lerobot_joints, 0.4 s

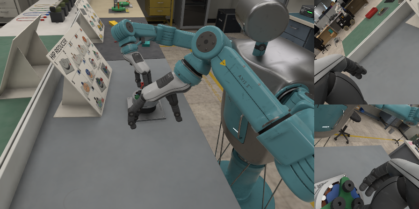R joints 112 27 -78 74 125 -90 -63, 542 -86 968, -1 1 -100, -43 90 1, 26, tips 15 26 124, 24 67 125, 6 68 126. L joints 125 52 -72 111 81 -97 56, 540 233 1061, 1 0 -100, -100 0 -1, 96, tips 15 12 123, 21 -106 124, 4 -106 125. Torso joints 154. Base. Camera 620 642 1409, -16 -80 -58, -99 17 3
{"right_j1.pos": 112.3, "right_j2.pos": 27.1, "right_j3.pos": -77.7, "right_j4.pos": 73.8, "right_j5.pos": 125.4, "right_j6.pos": -90.1, "right_j7.pos": -63.0, "right_grip.pos": 27, "right_thumb_x.pos": 14.7, "right_thumb_y.pos": 26.5, "right_thumb_z.pos": 123.9, "right_index_x.pos": 23.7, "right_index_y.pos": 66.9, "right_index_z.pos": 125.0, "right_middle_x.pos": 5.9, "right_middle_y.pos": 67.9, "right_middle_z.pos": 125.7, "left_j1.pos": 124.9, "left_j2.pos": 52.2, "left_j3.pos": -71.6, "left_j4.pos": 111.0, "left_j5.pos": 80.5, "left_j6.pos": -97.2, "left_j7.pos": 56.5, "left_grip.pos": 100, "left_thumb_x.pos": 15.2, "left_thumb_y.pos": 12.0, "left_thumb_z.pos": 123.1, "left_index_x.pos": 21.2, "left_index_y.pos": -105.7, "left_index_z.pos": 124.2, "left_middle_x.pos": 4.1, "left_middle_y.pos": -106.2, "left_middle_z.pos": 125.3, "t1.pos": 153.6, "forward.pos": 0.0, "left.pos": 0.0, "turn_left.pos": 0.0}

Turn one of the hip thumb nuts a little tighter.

{"right_j1.pos": 111.3, "right_j2.pos": 19.8, "right_j3.pos": -77.8, "right_j4.pos": 62.2, "right_j5.pos": 125.4, "right_j6.pos": -101.1, "right_j7.pos": -80.3, "right_grip.pos": 27, "right_thumb_x.pos": 14.9, "right_thumb_y.pos": 26.6, "right_thumb_z.pos": 123.9, "right_index_x.pos": 23.7, "right_index_y.pos": 67.5, "right_index_z.pos": 125.0, "right_middle_x.pos": 6.5, "right_middle_y.pos": 68.3, "right_middle_z.pos": 125.7, "left_j1.pos": 124.9, "left_j2.pos": 52.2, "left_j3.pos": -71.6, "left_j4.pos": 111.0, "left_j5.pos": 80.5, "left_j6.pos": -97.2, "left_j7.pos": 56.5, "left_grip.pos": 100, "left_thumb_x.pos": 15.2, "left_thumb_y.pos": 12.0, "left_thumb_z.pos": 123.1, "left_index_x.pos": 21.2, "left_index_y.pos": -105.7, "left_index_z.pos": 124.2, "left_middle_x.pos": 4.1, "left_middle_y.pos": -106.2, "left_middle_z.pos": 125.3, "t1.pos": 153.3, "forward.pos": -0.1, "left.pos": 0.0, "turn_left.pos": 0.0}
